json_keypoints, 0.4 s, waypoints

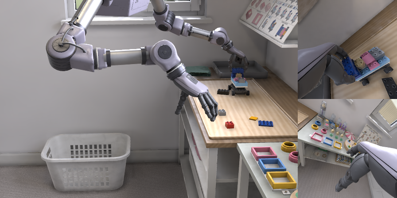R 397 -406 255, 0 0 -100, 100 0 0, 96, tips 15 -12 123, 26 105 124, 5 106 125, -16 106 122, -40 102 103. L 430 627 125, 0 2 -100, -95 -32 -1, 57, tips 13 -11 124, 24 -83 125, 5 -83 125, -12 -43 55, -28 -40 51. Base. Camera 623 -1585 732, -29 90 -34, 95 31 -1
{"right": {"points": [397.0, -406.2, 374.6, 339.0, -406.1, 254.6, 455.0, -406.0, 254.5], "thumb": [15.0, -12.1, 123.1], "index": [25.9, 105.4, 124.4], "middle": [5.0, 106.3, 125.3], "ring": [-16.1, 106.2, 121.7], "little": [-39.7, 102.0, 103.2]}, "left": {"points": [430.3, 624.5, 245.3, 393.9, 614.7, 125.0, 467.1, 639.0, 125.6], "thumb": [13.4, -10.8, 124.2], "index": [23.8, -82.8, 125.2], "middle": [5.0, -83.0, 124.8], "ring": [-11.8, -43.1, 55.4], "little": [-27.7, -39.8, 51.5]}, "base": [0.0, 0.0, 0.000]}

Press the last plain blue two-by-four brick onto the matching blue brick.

{"right": {"points": [396.9, -406.3, 374.5, 338.9, -406.3, 254.5, 454.9, -406.2, 254.4], "thumb": [15.0, -12.0, 123.1]}, "left": {"points": [431.2, 623.4, 246.5, 402.3, 616.6, 126.1, 461.0, 637.0, 127.0], "thumb": [18.5, -54.8, 111.6], "index": [22.8, -62.2, 122.3], "middle": [5.0, -60.9, 119.2], "ring": [-11.7, -43.2, 55.3], "little": [-27.3, -39.5, 51.7]}}
